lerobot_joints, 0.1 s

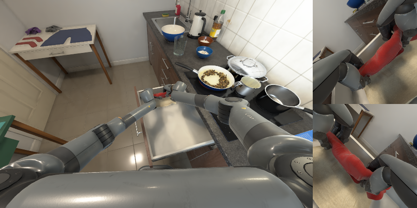R joints 54 29 -83 54 47 -20 38, 704 -108 791, 5 3 -100, 90 42 6, 0, tips 17 42 121, 24 58 124, 6 58 124, -13 54 121. L joints 36 8 -50 53 -7 -45 65, 675 27 795, 11 0 -99, -99 -1 -11, 4, tips 18 -38 123, 25 -61 125, 6 -57 123, -13 -54 121. Torso joints 746. Base. Head -2 55. Camera 123 -2 1490, 57 -2 -82, -3 -100 0
{"right_j1.pos": 53.8, "right_j2.pos": 28.7, "right_j3.pos": -83.3, "right_j4.pos": 53.9, "right_j5.pos": 47.2, "right_j6.pos": -19.7, "right_j7.pos": 37.6, "right_grip.pos": 0, "right_thumb_x.pos": 17.0, "right_thumb_y.pos": 42.5, "right_thumb_z.pos": 121.4, "right_index_x.pos": 24.5, "right_index_y.pos": 57.7, "right_index_z.pos": 123.8, "right_middle_x.pos": 5.6, "right_middle_y.pos": 58.2, "right_middle_z.pos": 124.0, "right_ring_x.pos": -13.2, "right_ring_y.pos": 54.1, "right_ring_z.pos": 121.1, "left_j1.pos": 35.9, "left_j2.pos": 7.6, "left_j3.pos": -50.2, "left_j4.pos": 52.7, "left_j5.pos": -6.9, "left_j6.pos": -45.4, "left_j7.pos": 65.4, "left_grip.pos": 4, "left_thumb_x.pos": 17.5, "left_thumb_y.pos": -38.4, "left_thumb_z.pos": 122.7, "left_index_x.pos": 24.7, "left_index_y.pos": -60.6, "left_index_z.pos": 125.5, "left_middle_x.pos": 5.6, "left_middle_y.pos": -57.1, "left_middle_z.pos": 123.1, "left_ring_x.pos": -13.1, "left_ring_y.pos": -53.5, "left_ring_z.pos": 121.4, "t1.pos": 746.1, "forward.pos": 0.0, "left.pos": 0.0, "turn_left.pos": 0.0, "pan.pos": -1.9, "tilt.pos": 55.1}

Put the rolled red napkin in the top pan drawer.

{"right_j1.pos": 53.8, "right_j2.pos": 28.8, "right_j3.pos": -83.2, "right_j4.pos": 54.1, "right_j5.pos": 47.1, "right_j6.pos": -19.8, "right_j7.pos": 37.7, "right_grip.pos": 0, "right_thumb_x.pos": 18.9, "right_thumb_y.pos": 51.2, "right_thumb_z.pos": 118.5, "right_index_x.pos": 23.6, "right_index_y.pos": 51.5, "right_index_z.pos": 122.1, "right_middle_x.pos": 5.6, "right_middle_y.pos": 55.3, "right_middle_z.pos": 122.7, "right_ring_x.pos": -13.4, "right_ring_y.pos": 54.4, "right_ring_z.pos": 120.9, "left_j1.pos": 35.9, "left_j2.pos": 7.7, "left_j3.pos": -50.2, "left_j4.pos": 53.0, "left_j5.pos": -6.8, "left_j6.pos": -45.4, "left_j7.pos": 65.2, "left_grip.pos": 0, "left_thumb_x.pos": 18.4, "left_thumb_y.pos": -51.8, "left_thumb_z.pos": 117.9, "left_index_x.pos": 23.7, "left_index_y.pos": -49.3, "left_index_z.pos": 121.9, "left_middle_x.pos": 5.6, "left_middle_y.pos": -56.4, "left_middle_z.pos": 122.7, "left_ring_x.pos": -13.3, "left_ring_y.pos": -53.8, "left_ring_z.pos": 121.1, "t1.pos": 746.2, "forward.pos": -0.1, "left.pos": 0.0, "turn_left.pos": 0.0, "pan.pos": -1.9, "tilt.pos": 55.1}
